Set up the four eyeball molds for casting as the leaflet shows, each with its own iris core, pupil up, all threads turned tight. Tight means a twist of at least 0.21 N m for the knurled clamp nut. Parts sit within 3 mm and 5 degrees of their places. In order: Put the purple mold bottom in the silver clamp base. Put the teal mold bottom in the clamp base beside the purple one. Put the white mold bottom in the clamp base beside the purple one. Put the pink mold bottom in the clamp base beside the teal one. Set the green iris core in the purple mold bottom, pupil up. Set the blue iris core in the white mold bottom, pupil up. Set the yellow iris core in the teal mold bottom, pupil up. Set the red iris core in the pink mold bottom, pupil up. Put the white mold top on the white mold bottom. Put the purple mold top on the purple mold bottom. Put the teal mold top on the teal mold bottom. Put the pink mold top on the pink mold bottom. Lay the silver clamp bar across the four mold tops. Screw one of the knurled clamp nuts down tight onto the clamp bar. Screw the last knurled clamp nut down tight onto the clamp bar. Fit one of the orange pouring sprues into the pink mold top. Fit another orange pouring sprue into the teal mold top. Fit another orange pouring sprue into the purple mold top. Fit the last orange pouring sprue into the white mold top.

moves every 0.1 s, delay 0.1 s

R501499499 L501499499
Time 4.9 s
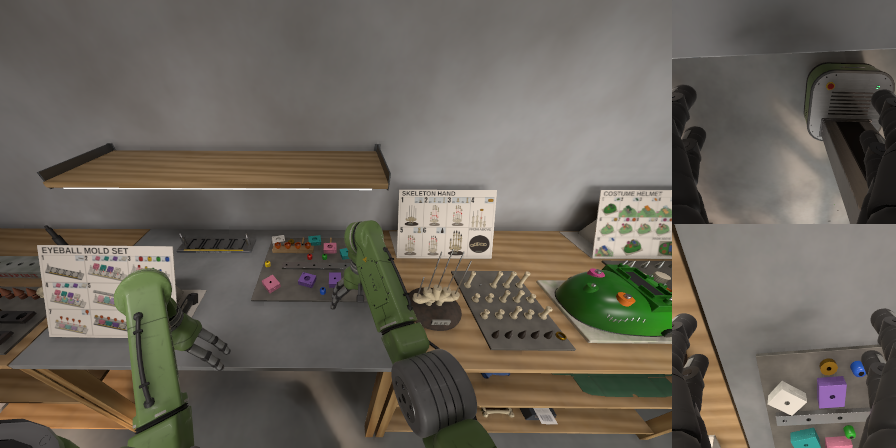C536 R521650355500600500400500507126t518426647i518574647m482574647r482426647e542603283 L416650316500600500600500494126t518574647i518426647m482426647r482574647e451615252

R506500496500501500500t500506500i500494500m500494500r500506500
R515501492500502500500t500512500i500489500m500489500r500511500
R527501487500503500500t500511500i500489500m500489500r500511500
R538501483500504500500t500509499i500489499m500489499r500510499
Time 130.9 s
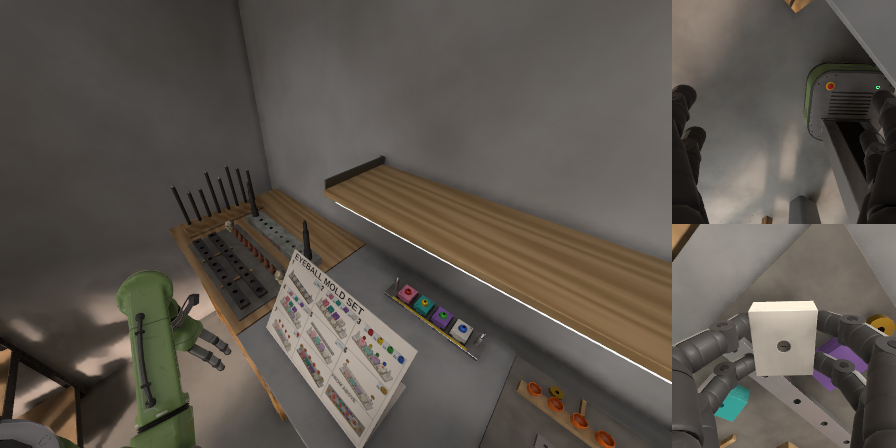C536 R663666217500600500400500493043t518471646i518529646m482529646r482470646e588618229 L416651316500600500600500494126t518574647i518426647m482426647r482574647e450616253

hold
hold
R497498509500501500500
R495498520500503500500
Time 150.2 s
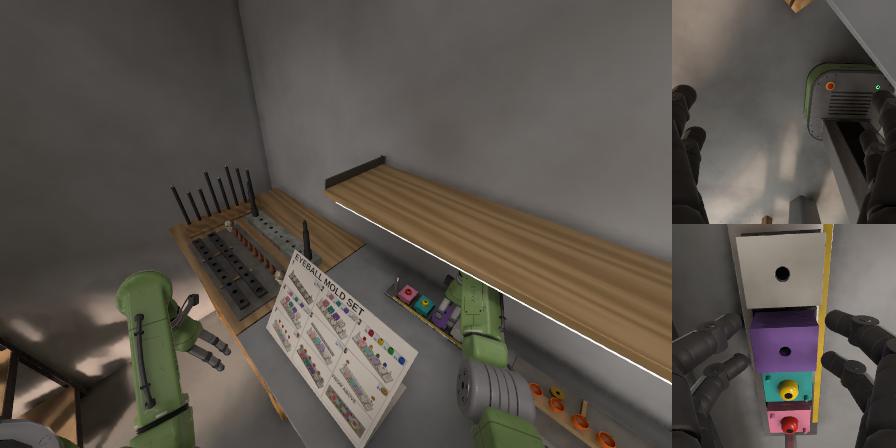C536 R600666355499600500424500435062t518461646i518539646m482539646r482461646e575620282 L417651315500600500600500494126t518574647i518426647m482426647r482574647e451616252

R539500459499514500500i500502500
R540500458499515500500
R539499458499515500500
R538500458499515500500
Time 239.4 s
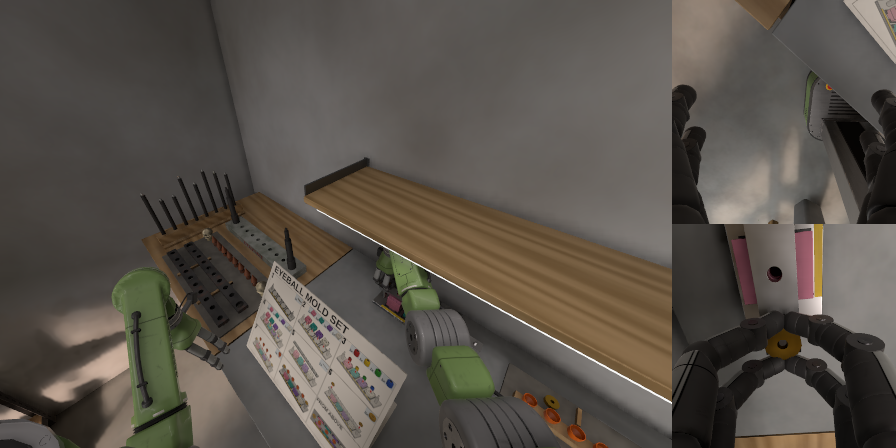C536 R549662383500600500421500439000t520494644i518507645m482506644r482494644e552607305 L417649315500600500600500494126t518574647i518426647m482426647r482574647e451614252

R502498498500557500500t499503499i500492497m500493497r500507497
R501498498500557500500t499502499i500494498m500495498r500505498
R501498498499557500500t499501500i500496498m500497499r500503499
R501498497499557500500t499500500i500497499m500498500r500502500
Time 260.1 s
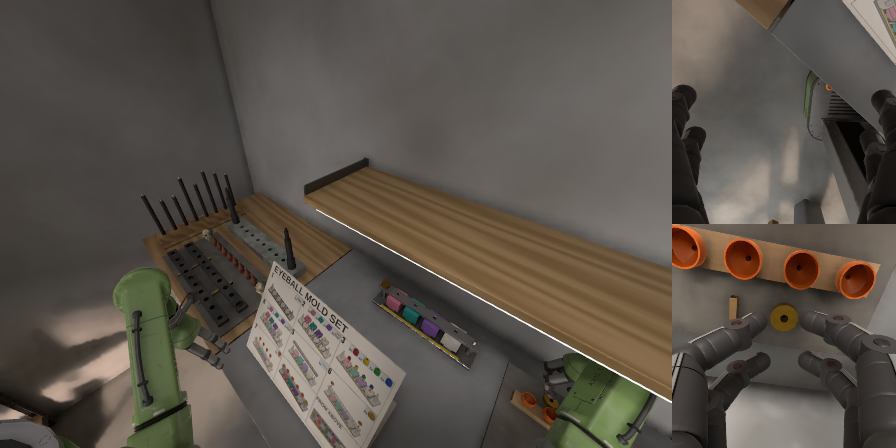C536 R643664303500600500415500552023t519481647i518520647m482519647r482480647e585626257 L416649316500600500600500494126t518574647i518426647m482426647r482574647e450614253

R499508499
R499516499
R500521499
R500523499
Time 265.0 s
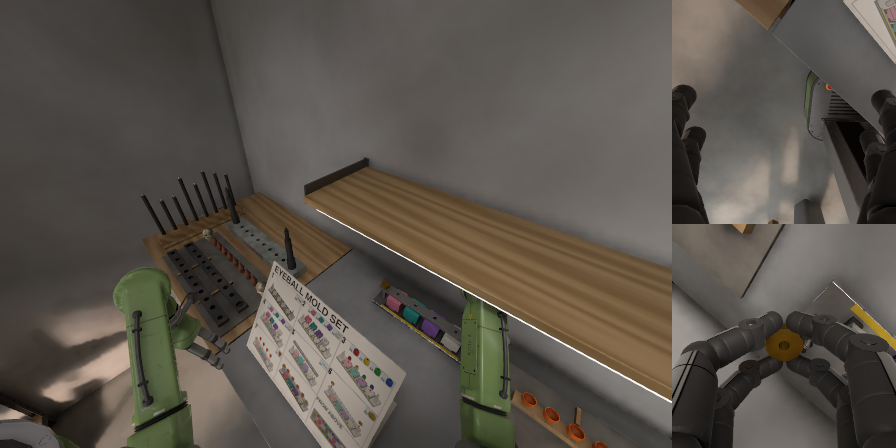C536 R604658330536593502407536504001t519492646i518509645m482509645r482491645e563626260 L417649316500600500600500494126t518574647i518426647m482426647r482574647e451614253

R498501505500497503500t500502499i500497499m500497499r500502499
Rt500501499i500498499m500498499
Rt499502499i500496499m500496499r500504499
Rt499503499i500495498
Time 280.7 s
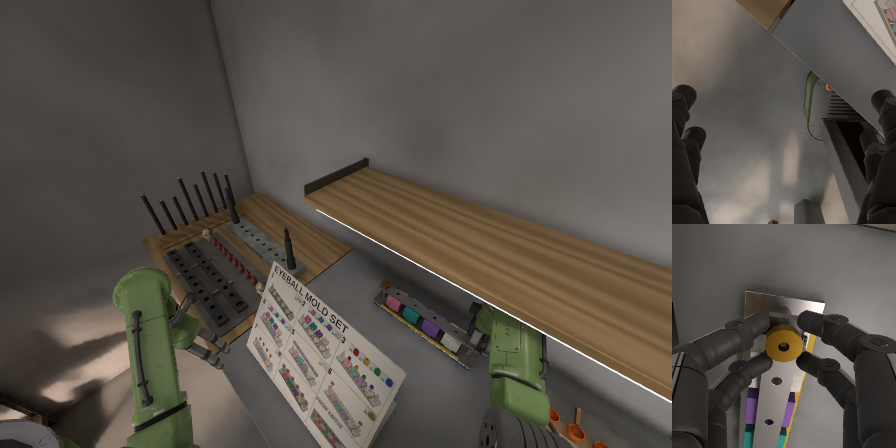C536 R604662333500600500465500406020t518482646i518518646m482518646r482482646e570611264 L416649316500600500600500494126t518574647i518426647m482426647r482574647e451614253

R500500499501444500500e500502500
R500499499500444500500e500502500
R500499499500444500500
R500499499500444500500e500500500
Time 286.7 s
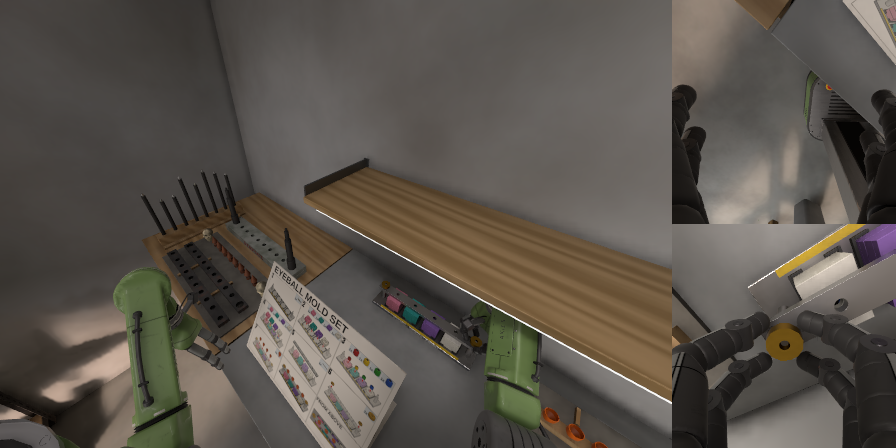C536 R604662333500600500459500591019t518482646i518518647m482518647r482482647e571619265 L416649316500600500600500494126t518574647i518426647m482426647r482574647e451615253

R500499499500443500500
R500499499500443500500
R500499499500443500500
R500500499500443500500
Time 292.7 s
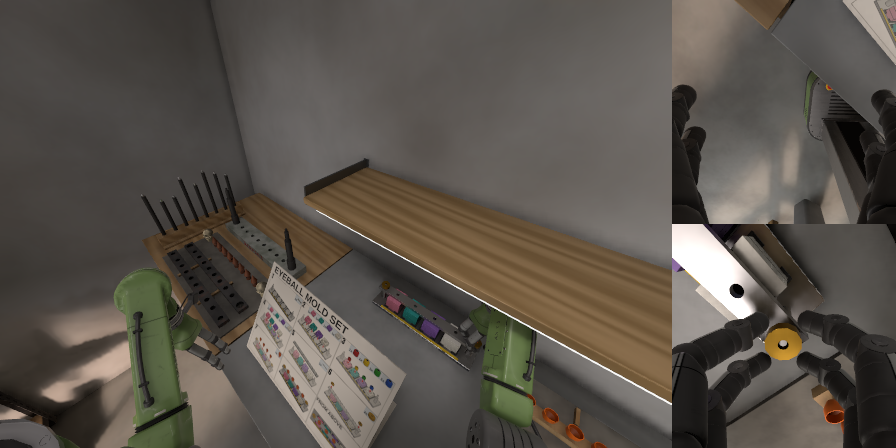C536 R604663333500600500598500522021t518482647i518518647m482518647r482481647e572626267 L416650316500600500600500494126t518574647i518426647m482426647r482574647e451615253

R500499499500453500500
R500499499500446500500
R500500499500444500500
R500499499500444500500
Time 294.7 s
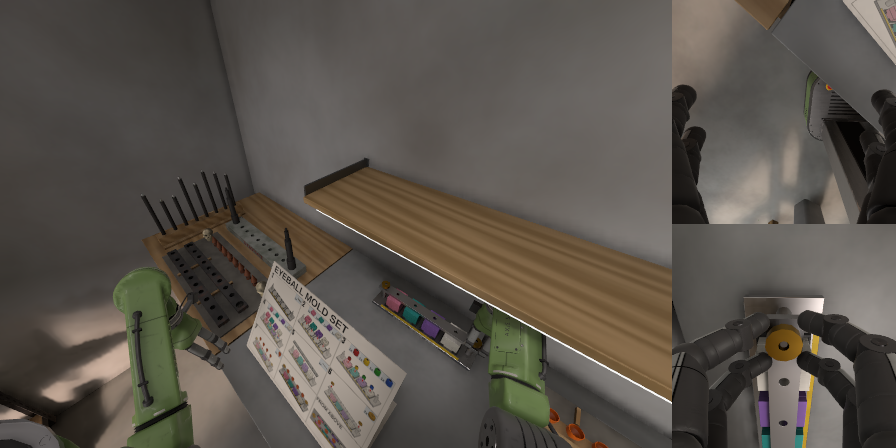C536 R604662333500600500443500418020t518482647i518518647m482518647r482482647e570611264 L416649316500600500600500494126t518574647i518426647m482426647r482574647e451614253

R500499499500443500500
R500499499501444500500e500501500
R499499499501443500500e500502500
R500500499500444500500
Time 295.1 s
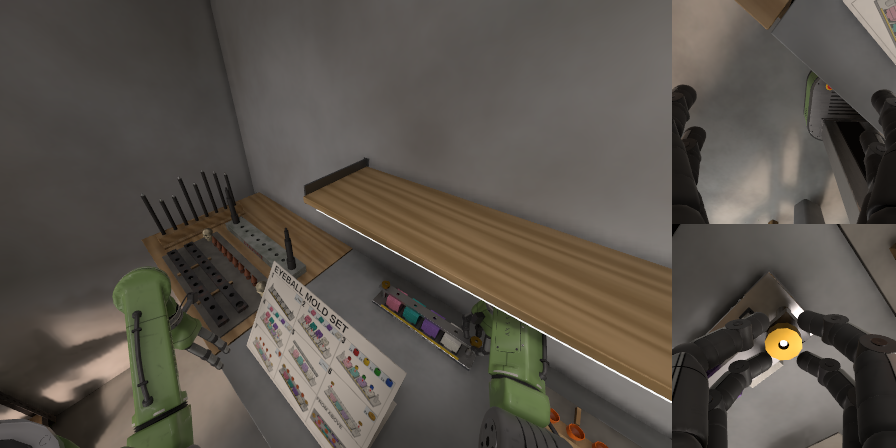C536 R604662333500600500531500405020t518482647i518518647m482518647r482482647e570612264 L416649316500600500600500494126t518574647i518426647m482426647r482574647e451614253

R500500499500444500500e500501501
R500499499500448500500t500505500i500494500m500494500r500505500
R500499499500457500500e500501500
R500499499500471500500t500505500i500494500m500494500r500505500
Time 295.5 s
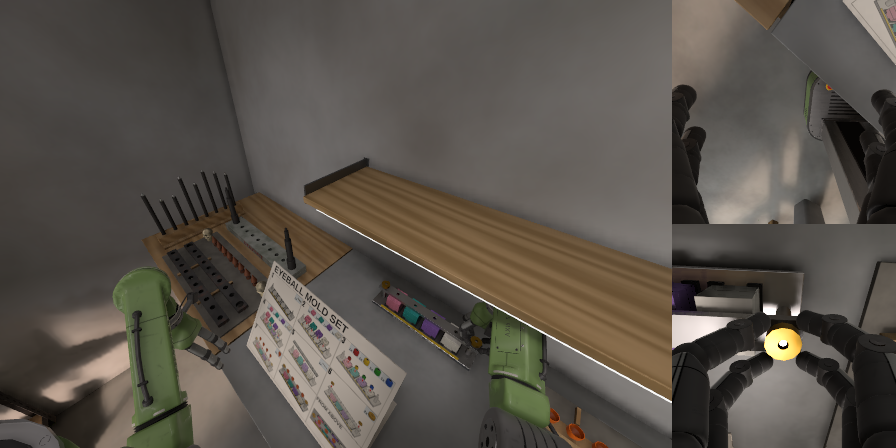C536 R604662333500600500583500444016t518484647i518516647m482516647r482484647e570611264 L416649316500600500600500494126t518574647i518426647m482426647r482574647e451614253

R500499499500487500500t500501499i500498499m500498499r500502499
Rt500506498i500491497m500491497r500509497
R500500499500501500500t500511495i500485493m500485493r500515493
R500499499500509500500t500510497i500487495m500487495r500513495
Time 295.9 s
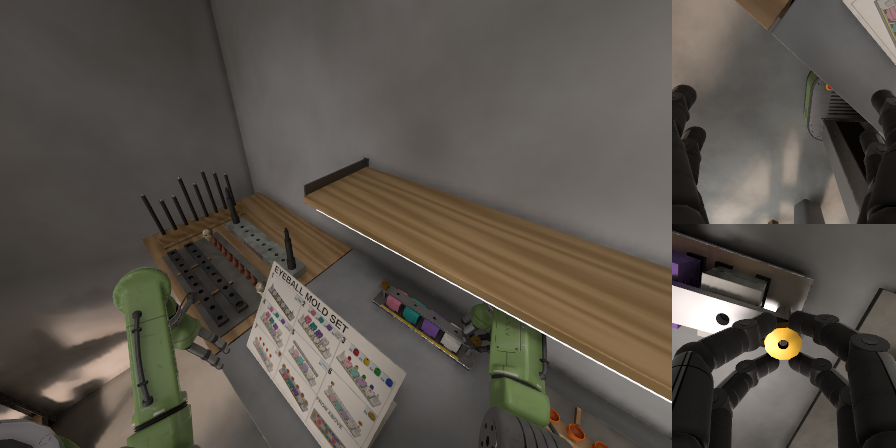C536 R604662333500600500592500460003t518490646i518509645m482509645r482491645e570611264 L416649316500600500600500494126t518574647i518426647m482426647r482574647e451614253

R500499499500521500500t500509496i500488494m500488494r500512495
R500499499501535500500i500489495m500489495r500511496
R500499499501547500500t500507497i500490496r500510496
R500498499500554500500m500490496
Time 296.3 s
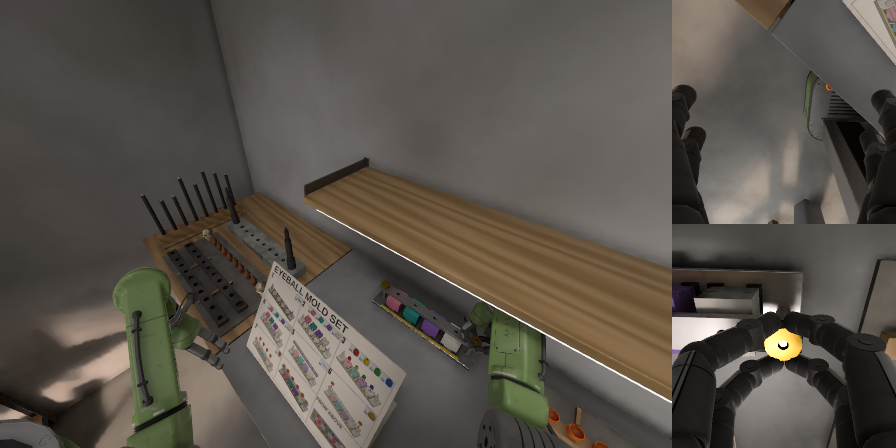C536 R604662333500600500571500430001t519491645i518508645m482508645r482492645e570613264 L416649316500600500600500494126t518574647i518426647m482426647r482574647e451614253

R500499499500556500500t500507497m500489496
R500499499500556500500t499508497i500489495m500488495r500511495
R500499499500556500500
R500499499500556500500t499507497i500490496m500490495r500510496
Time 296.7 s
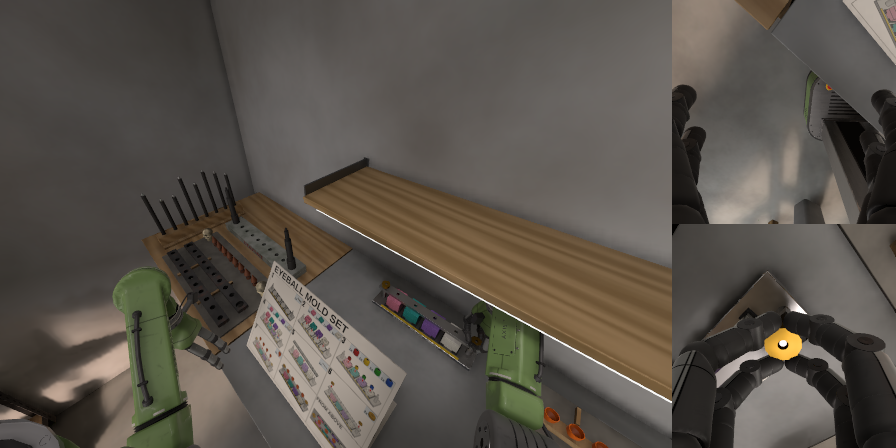C536 R604662332500600500489500401000t519491646i518508645m482508645r482492645e571618265 L417649316500600500600500494126t518574647i518426647m482426647r482574647e451614253

R500499499500557500500t500506497i500492496m500491496r500508496
R500499499500557500500t500505498i500493497m500492497r500507497
R501499499500556500500i500494497m500493497
R501499499500556500500t499504499i500494498r500506498e501501503
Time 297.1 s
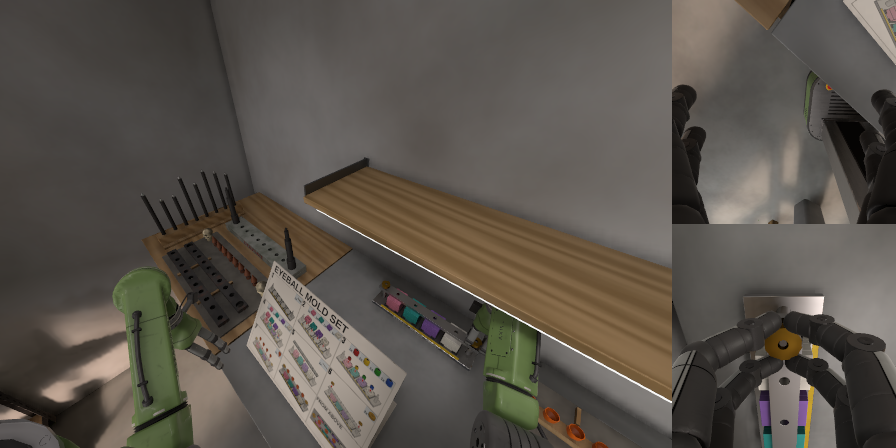C536 R604662333500600500420500440001t519491646i518508645m482508646r482491645e571622266 L417649316500600500600500494126t518574647i518426647m482426647r482574647e451614252

R501499499500556500500m500494497e500497502
R500499499500557500500i500494498r500505498e500497502
R500499499500556500500t499503499i501495498m501494498r501504499e501500502
R500499499500556500500t500502499i501496499m501496499r501502499e501500502
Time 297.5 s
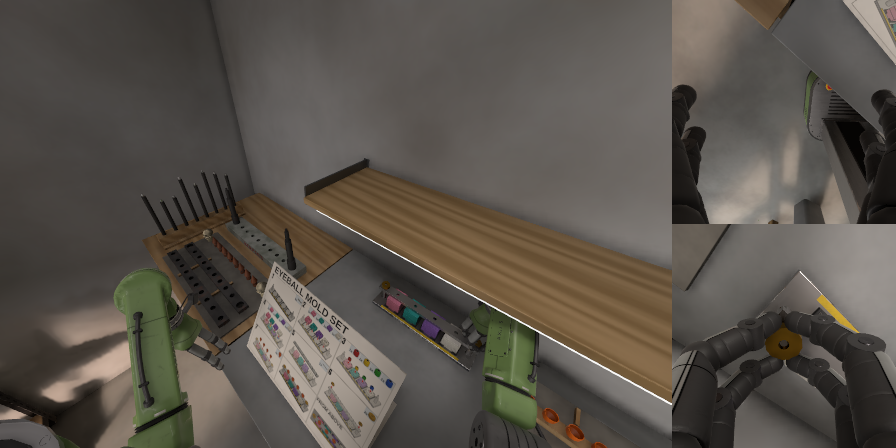C536 R604663333501600500400500507002t519491646i518509646m482509646r482491645e571623266 L417650316500600500600500494126t518574647i518426647m482426647r482574647e451615252

R500499499500556500500i501497499m501497499e500499501
R500499499500556500500t500501499i501498499r501501500e500499501
R500499498501557500500i501499499m501498499r501500500e500500501
R500499498501557500500t499501499i501499499m501498499r501500500e500500501
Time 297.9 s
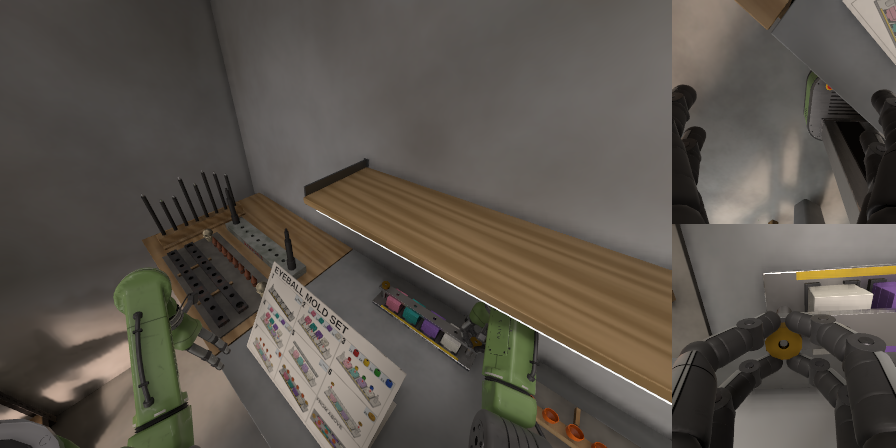C536 R604662333500600500436501577003t519490646i518509646m482509646r482491646e571622266 L417650316500600500600500494126t518574647i518426647m482426647r482574647e451615252

R500499498500556500500t499502499i501497499m501496498r501502499e500499501
R500499499500556500500t499503499i501494498m501493497r501504498e501499502
R500499499501557500500t500505498i501492497m501491496r501506497e501500501
R500499499501557500500i501492497r501506498e500500501
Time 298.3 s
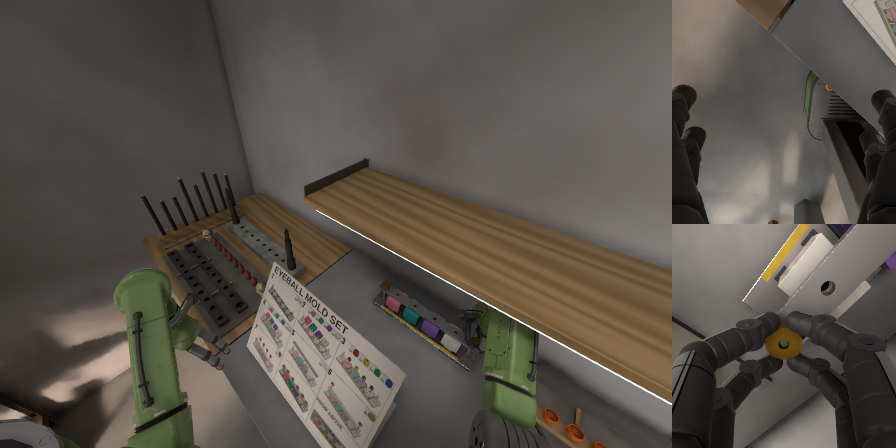C536 R604662333500600500512500599003t518490646i518509646m482509646r482491646e571622266 L416650316500600500600500494126t518574647i518426647m482426647r482574647e451615252

R500499498501556500500i501493497m501492497r501506498e500500501
R500498498500556500500i501494497m501493497r501505498
R500498499500556500500m501493497r501505498
R500499499500551500500t499504499i501495498m501494498e501506503
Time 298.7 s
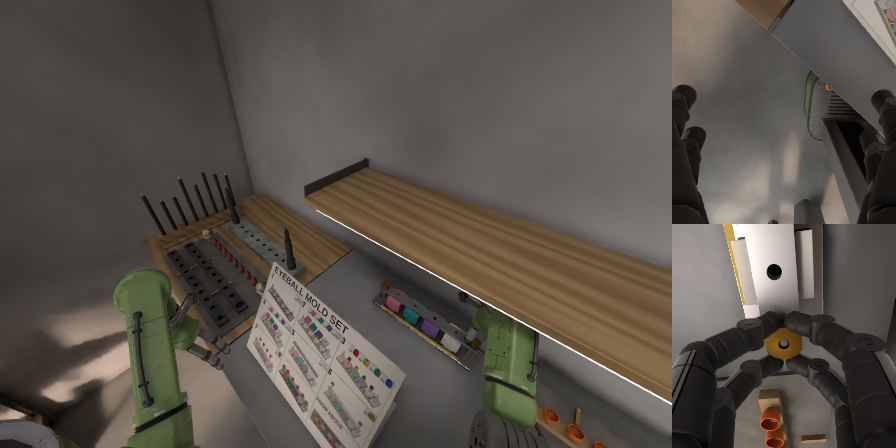C536 R604662332500600500586500551002t519491646i518508646m482509646r482491646e572624267 L416650316500600500600500494126t518574647i518426647m482426647r482574647e451615252

R500498499501543500500i501495498m501494497r501504498
R500498499501529500500t500502499i500498499m500497499r500502499
R500499499500512500500t500500499i500499500m500499500r500501500
R500499499500501500500t500499499i500501500m500501500r500499500
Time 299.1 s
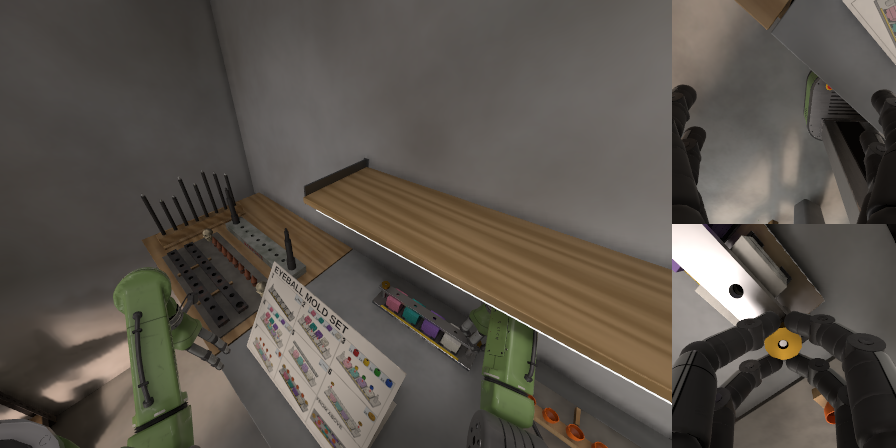C536 R604662333500600500599500510003t519490646i518509646m482509646r482491646e572626267 L416650316500600500600500494126t518574647i518426647m482426647r482574647e451615253

Rt500499500i500502500m500502500r500498500
Rt500498500i500503500m500502500r500498500
Rt500497500i500503500m500503500r500497500
Rt500494500i500507500m500507500r500493500
Rt500494500i500508500r500492500
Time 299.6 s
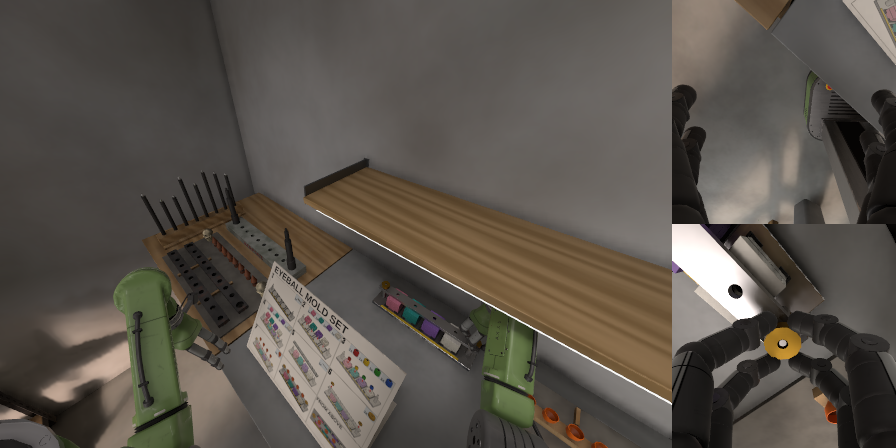C536 R604662333500600500599500512008t519487646i518511646m482511646r482489646e572626267 L416650316500600500600500494126t518574647i518426647m482426647r482574647e451615253

Rt500496501r500493501
R499499499500493500500i500503501r500497501
R500499499500481500500i500500501r500500501
R500499498500467500500m500501501r500501500
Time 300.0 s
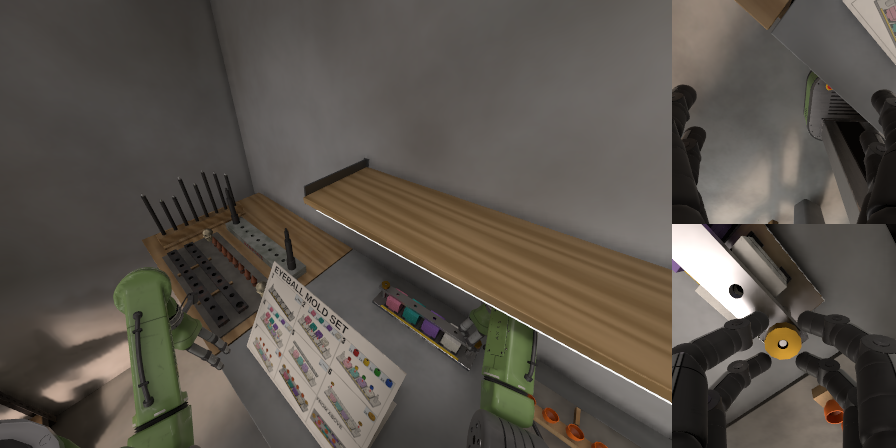C536 R604662333500600500598500518021t519481647i518519646m482517646r482481647e572625267 L416650316500600500600500494126t518574647i518426647m482426647r482574647e451615253

R500500498500456500500
R499500499500450500500
R500499499500448500500
R500499499500447500500
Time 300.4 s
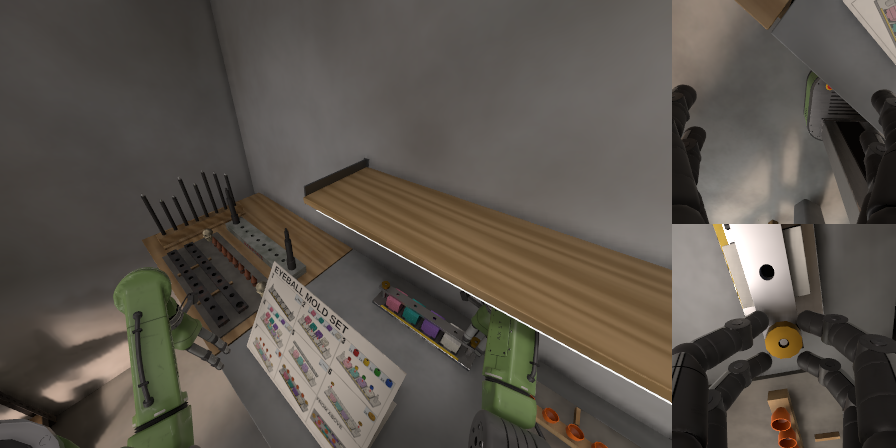C536 R604662333500600500574500567020t519482647i518518647m482518647r482482647e572623267 L416650316500600500600500494126t518574647i518426647m482426647r482574647e451615253

R500499499500447500500
R500499499500451500500t500506500i500494500m500494500r500505500
R500499499500460500500
R500500499500473500500t500506500i500494500m500494500r500505500
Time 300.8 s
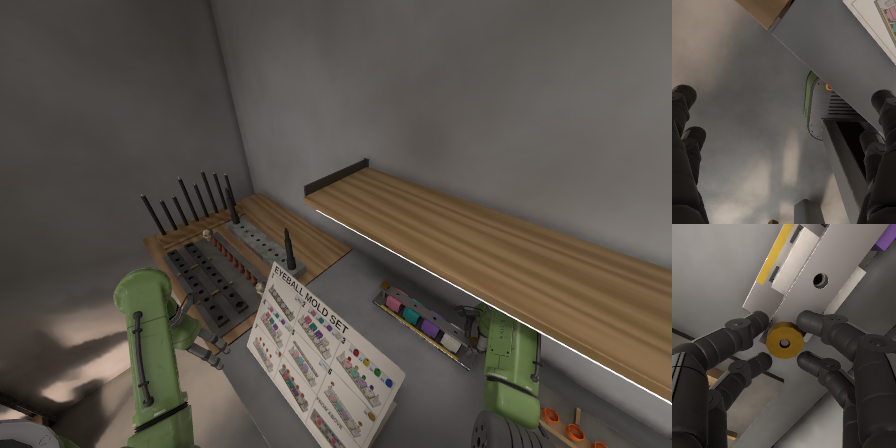C536 R604662333500600500509500600018t519483647i518517647m482518647r482482647e571620266 L416650316500600500600500494126t518574647i518426647m482426647r482574647e451615253

R500501499t500505500i500495500m500495500r500505500
Rt500503499i500495498m500495498r500504499
Rt500508497i500488495m500489495r500510496
R500500499500507500500t500508496i500487494m500488494r500511495
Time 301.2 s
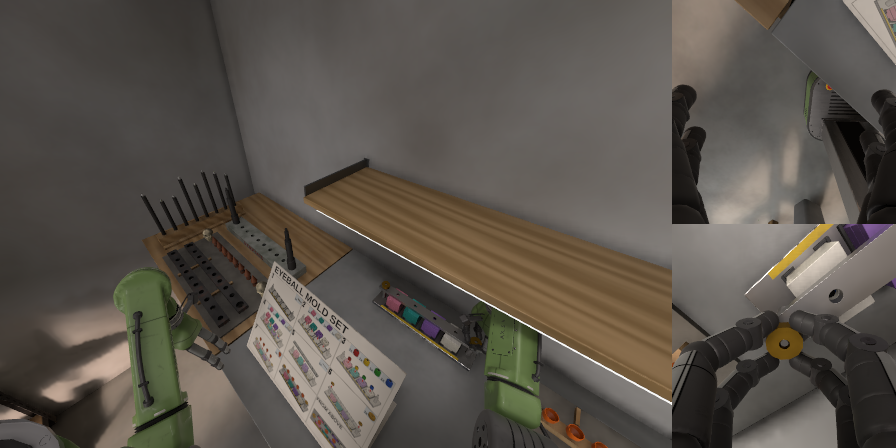C536 R604662333500600500485500599006t519489647i518512647m482511647r482488647e571619265 L417650316500600500600500494126t518574647i518426647m482426647r482574647e451615253

R500499499500517500500m500490496r500509496
R500499499500528500500i500491497m500492497r500506498
R500499499501537500500t499505498i500493497
R500499499501542500500i500492497
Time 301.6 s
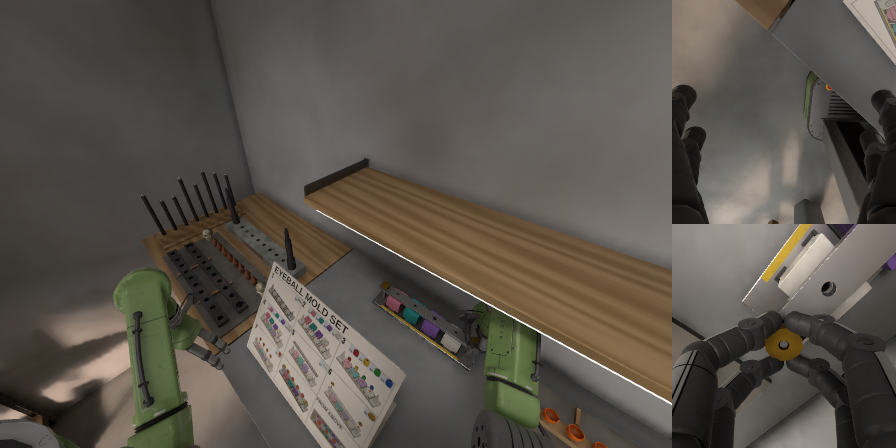C536 R604663333500600500514500599001t519492646i518508646m482509646r482492645e571621266 L416650316500600500600500494126t518574647i518426647m482426647r482574647e451615252

R500499498500544500500i500493497
R500499498500545500500t499504498i500494497m500493497r500504498
R500499499500544500500
R500498499500541500500t499505498m500492497r500504498
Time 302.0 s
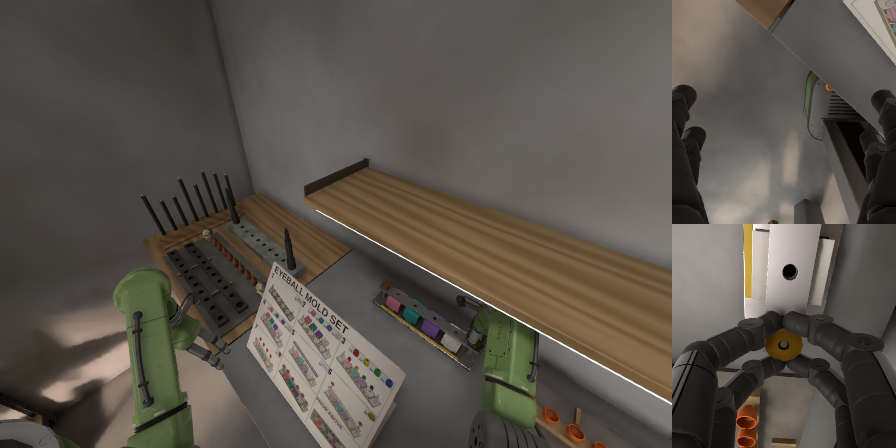C536 R604663333500600500564500577000t519491646i518507645m482509646r482493645e572624266 L416650316500600500600500494126t518574647i518426647m482426647r482574647e451615252

R500498499500534500500i500494498
R500498499500523500500t500506498i500493498m500491497r500505498
R500498499500511500500i500494498
Ri500495498m500492497r500504499e498491497
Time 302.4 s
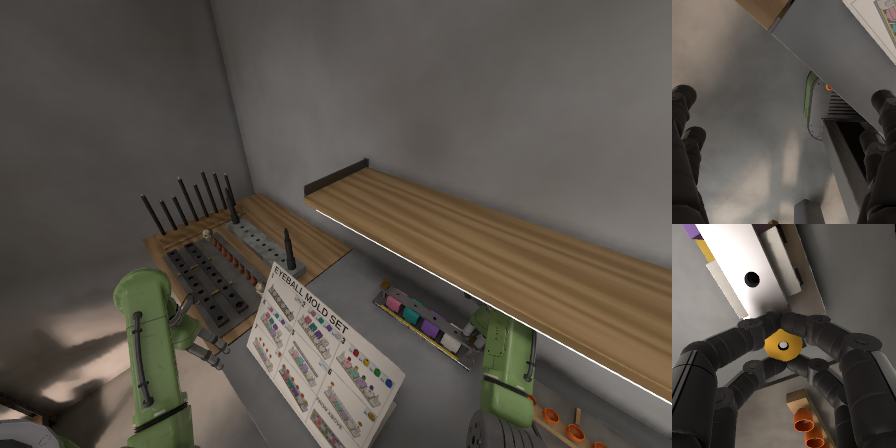C536 R604663333500600500592500539000t519491646i518505645m482508646r482494644e572626267 L416650316500600500600500494126t518574647i518426647m482426647r482574647e450615252

Rt499505498i500497498m500493497r500503499
Rt499504498i500499499m500495498r500501499e498493497
Rt499503499i500500499m500497499r500499500e498493497
Rt500502499i500501500m500498499e498493497
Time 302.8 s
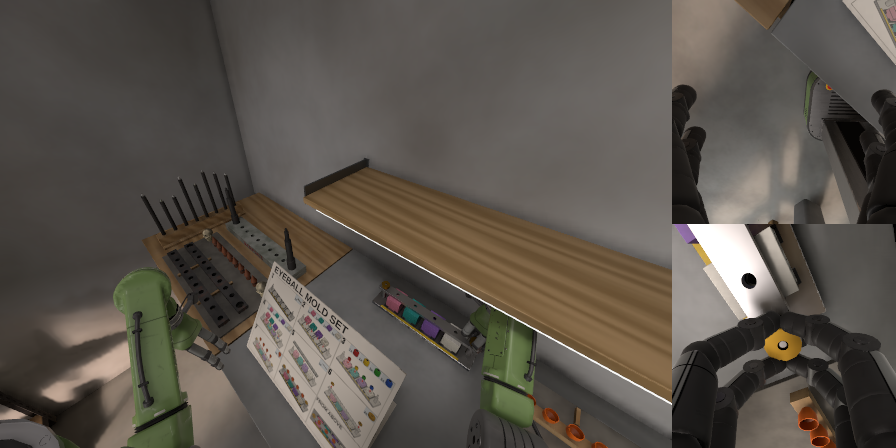C536 R604663333500600500593500537000t519491646i518505645m482508646r482494645e572626267 L416650316500600500600500494126t518574647i518426647m482426647r482574647e451615252

Rr500498500e498493497
R499497498
Rt499504499i500497499m500496499r500501500
Rt499505498i500495498m500495498
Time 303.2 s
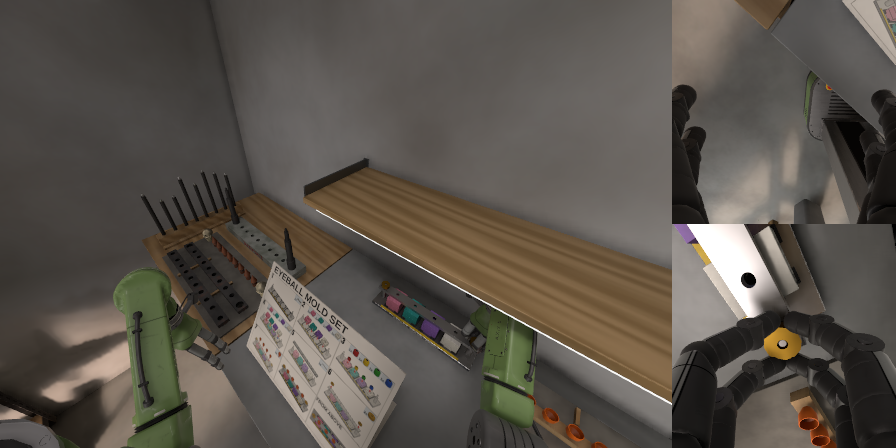C536 R604663332500600500593500537002t519490646i518508646m482509646r482494645e572626267 L416650316500600500600500494126t518574647i518426647m482426647r482574647e450615252

Rm500494498r500502499
Rm500495498r500501499
Rt499504499i500496499m500496499r500500499
R499498499500499500500t499501499i500499499m500500499r500497500
R499498499500498500500t499495500i500505500m500506500r500492501
R499498499500497500500t499492500i500509501m500509501r500489502
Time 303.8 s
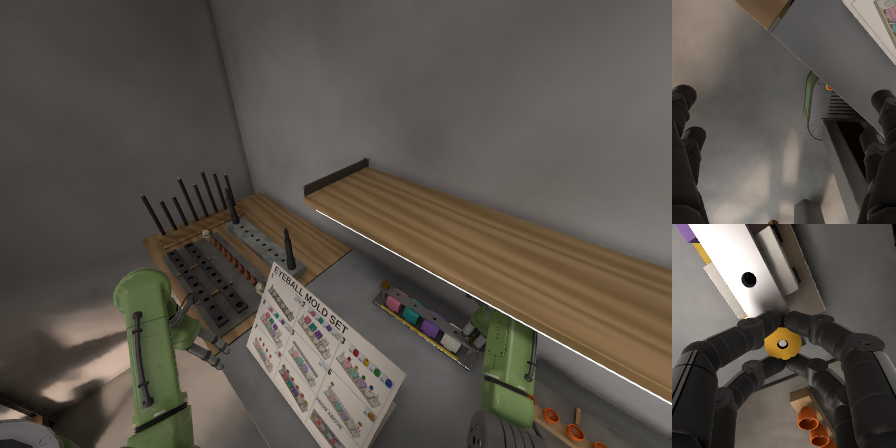C536 R604663332500600500593500538003t519490647i518509646m482508646r482493645e572626267 L416650316500600500600500494126t518574647i518426647m482426647r482574647e450615252

R498498499500497500500t499492500i500510501m500510501r500488502
R498498499500497500500t500494500m500506501r500490502
R500499499500496500500t500498500i500503500r500496501
R500499499500490500500r500499500
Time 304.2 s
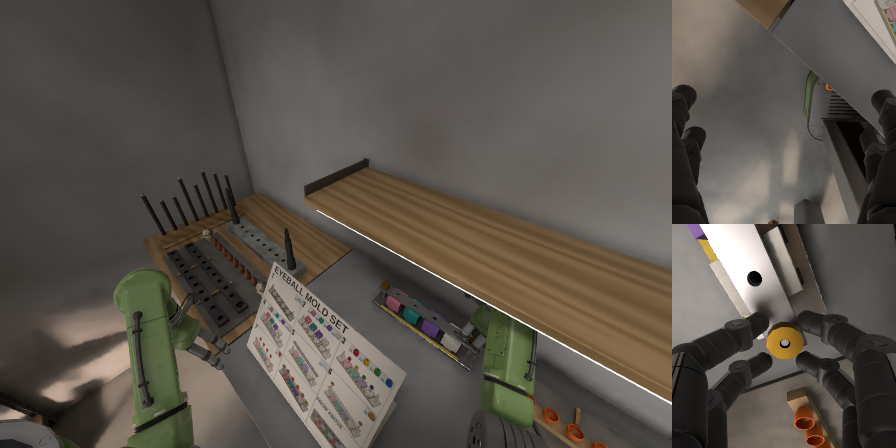C536 R604662333500600500590500543021t518481647i518518647m482518647r482480647e572625267 L417650316500600500600500494126t518574647i518426647m482426647r482574647e451615253

R500499499500484500500t500501500r500501500
R500499499500478500500
R500499499500473500500r500501500
R500499499500466500500
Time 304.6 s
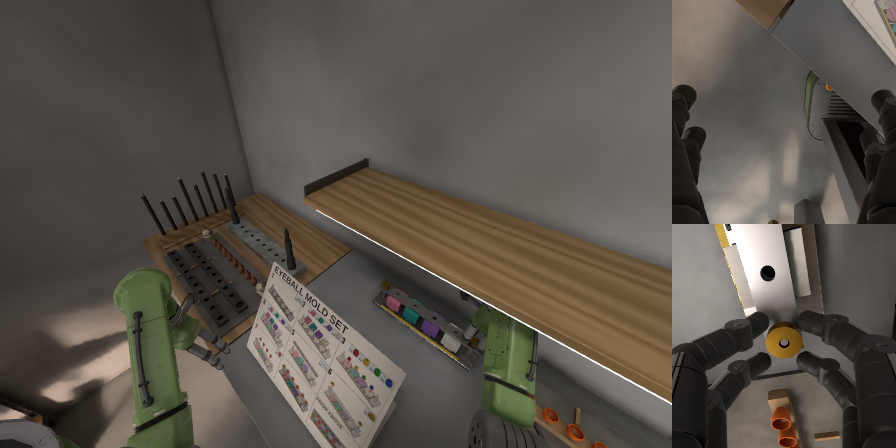C536 R604662333500600500577500564020t518482647i518518647m482518647r482481647e572624267 L416650316500600500600500494126t518574647i518426647m482426647r482574647e451615253

R500499499500461500500t500503500i500497500m500497500r500503500
R500499499500463500500t500505500i500495500m500495500r500506500
R500499499500471500500i500495500m500494500
R500500499500484500500t500505500i500495500m500494500r500506500
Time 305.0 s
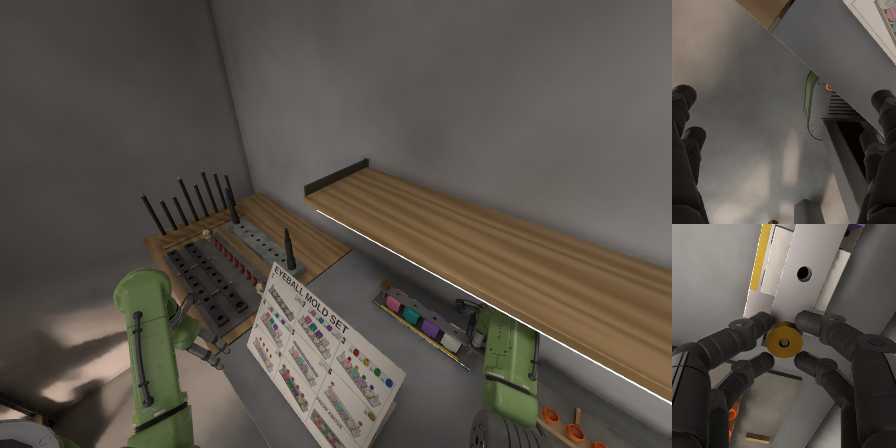C536 R604662333500600500535500593014t518485647i518515647m482515647r482485647e572622267 L417650316500600500600500494126t518574647i518426647m482426647r482574647e451615253

Rt500501500i500499500m500498500r500502500e498490496
Rt500509497i500487495m500487495r500513495e498491496
R500500499501502500500t500514494i500479490m500479490r500521490
R500500499501510500500t500511495i500484492m500484492r500516492
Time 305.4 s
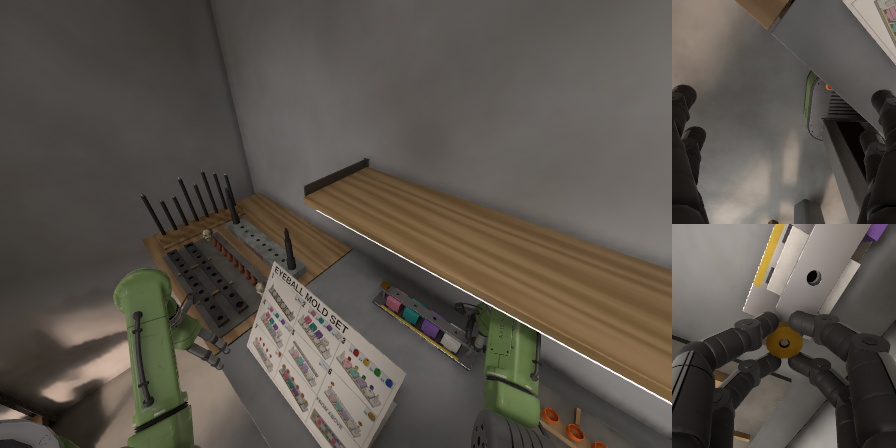C536 R604662333500600500527500596004t518490646i518510646m482509646r482492646e571620266 L416650316500600500600500494126t518574647i518426647m482426647r482574647e451615253

R500499499500520500500i500487494r500513494
R500499499500530500500t500507496i500489495m500489494r500510495
R500498499500537500500t499508496i500489495m500487494r500511495e500504502
R499498498500540500500i500489495m500486494r500511495
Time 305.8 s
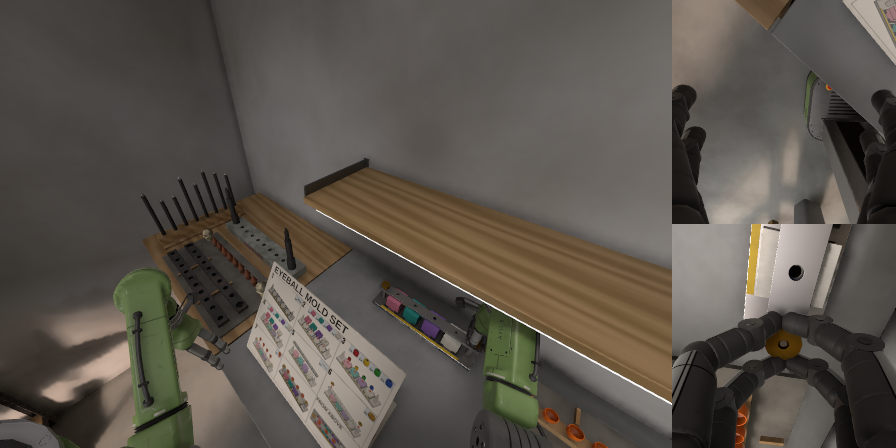C536 R604662333500600500561500579000t519492645i518506644m482508645r482494644e571622266 L416650316500600500600500494126t518574647i518426647m482426647r482574647e451615252

R500498498500540500500t499508496i500488494m500485493r500512494
R500498499501535500500
R500498499501529500500
R499498499500518500500t499507497i500490495m500487494r500511495
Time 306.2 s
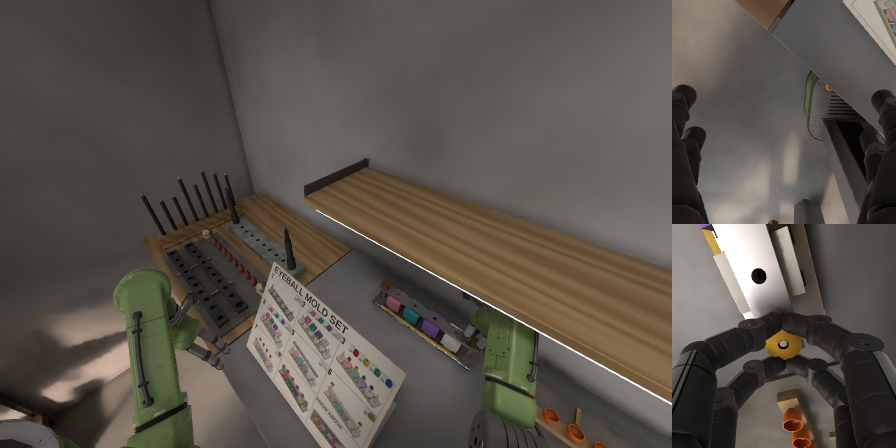C536 R604662333500600500588500547000t519493644i518506644m482507645r482495644e572624266 L416650316500600500600500494126t518574647i518426647m482426647r482574647e451615252

R499498499500509500500
hold
hold
R500498499500503500500t499506498i500491496m500488495r500509496
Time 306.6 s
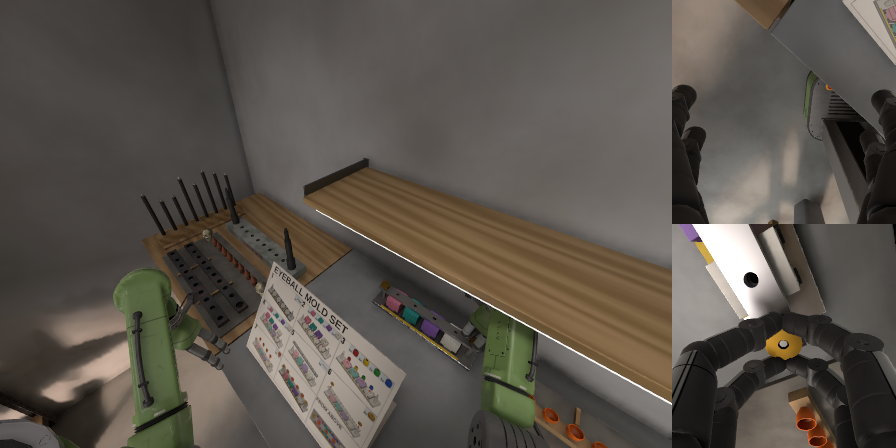C536 R604662333500600500592500539000t519493645i518506644m482508645r482495644e571624267 L416650316500600500600500494126t518574647i518426647m482426647r482574647e450615252

R500498499500501500500t499502499i500496498m500493497r500504498
R499498498500500500500t499495501i500505501m500503500r500495501
R499498498501500500500t499490502i500512502m500509501r500488502
R500498499501500500500t499490501i500513502m500510501r500486502
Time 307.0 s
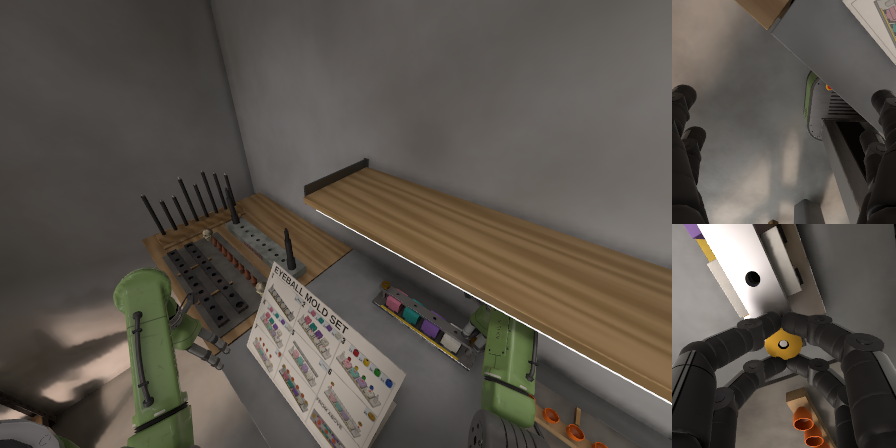C536 R604662332500600500591500542000t519491645i518506644m482509645r482495644e572624267 L416650316500600500600500494126t518574647i518426647m482426647r482574647e450615252

R500498499500498500500t500490501i500515503m500510501r500484503
R500496499500492500500t500496500i500517504m500505501r500482504
R499498499500485500500t500500501i500507502m500501501
R499499499500478500500t500502500i500500501m500499500r500499500
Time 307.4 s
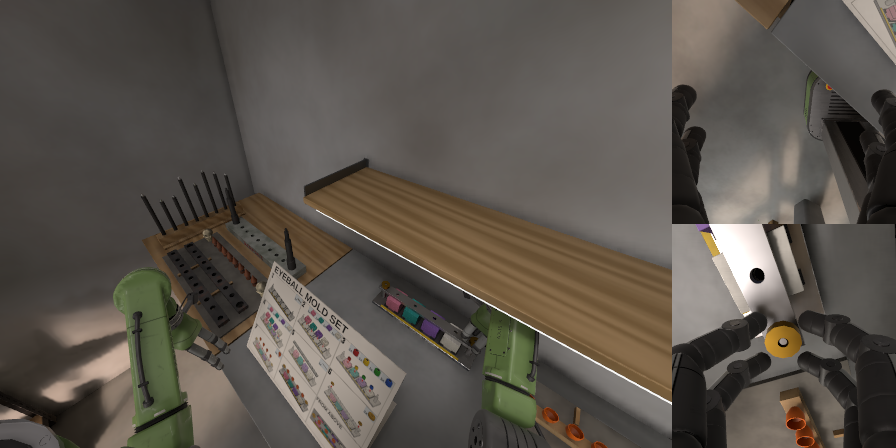C536 R604662333500600500586500550024t518480646i518521647m482519647r482479647e572624267 L416650316500600500600500494126t518574647i518426647m482426647r482574647e451615253

R500500499500472500500i500497500r500504500
R500500499500463500500
R500499499500455500500
R500499499500451500500
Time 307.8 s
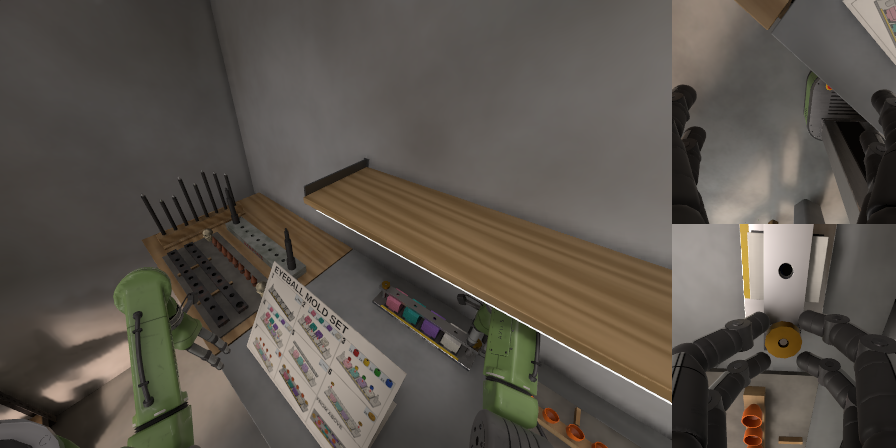C536 R604662333500600500555500584021t518482646i518519647m482518646r482481647e572622266 L416650316500600500600500494126t518574647i518426647m482426647r482574647e451615253

R500499498500450500500
R500499499500451500500
R500499499500450500500
R500500499500450500500
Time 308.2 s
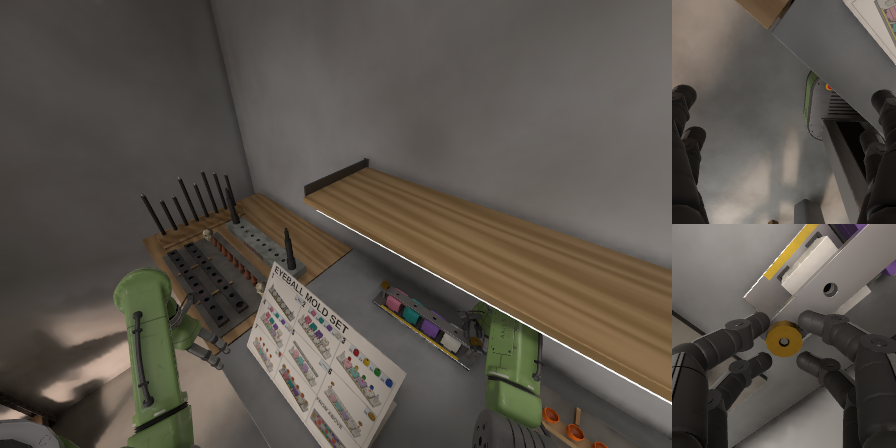C536 R604662333500600500486500599020t518482646i518519647m482518646r482482647e571619266 L417650316500600500600500494126t518574647i518426647m482426647r482574647e451615253

R499500499500450500500
R500499499500450500500
R500499499500450500500
R500499499500450500500
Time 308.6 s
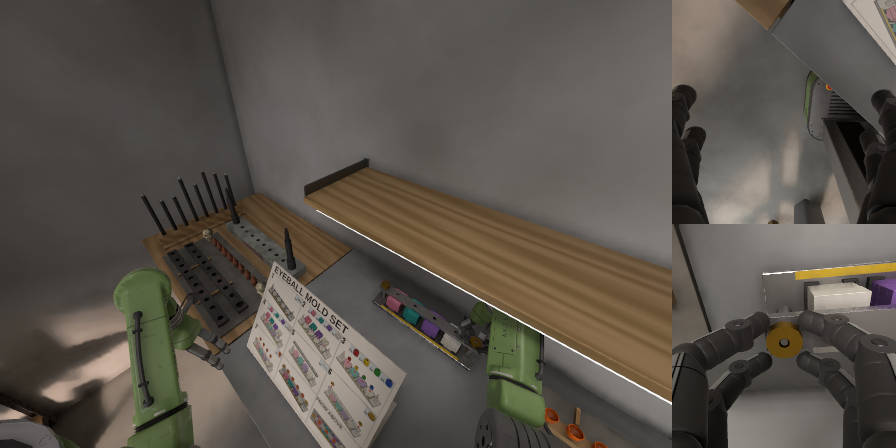C536 R604662333500600500424500565020t518482646i518519647m482518646r482482647e571615265 L416650316500600500600500494126t518574647i518426647m482426647r482574647e451615253

R499499499500452500500
R500499499501458500500
R500499499501467499500
R499499499500481493500
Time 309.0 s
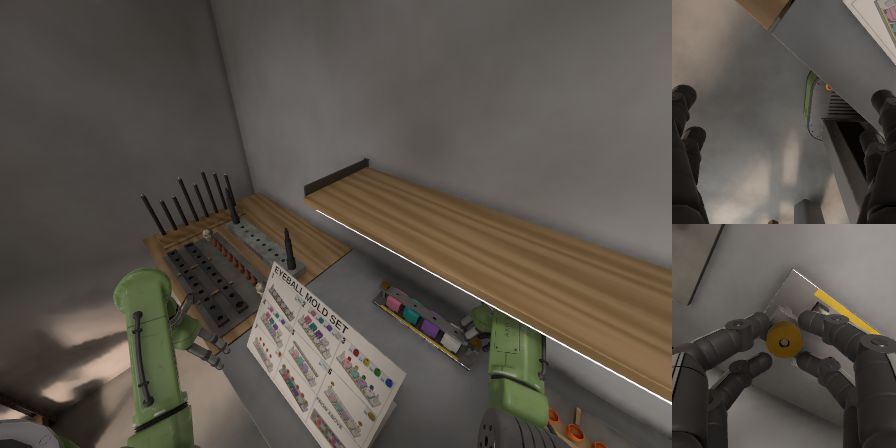C536 R604662333500600500400500506020t518482646i518519647m482518646r482482647e571612264 L417650316500600500600500494126t518574647i518426647m482426647r482574647e451615253

R498499499500493486500
R497495499501500482500e485513491
R497492499502501481500e485515491
R497490499501500481500e486511491
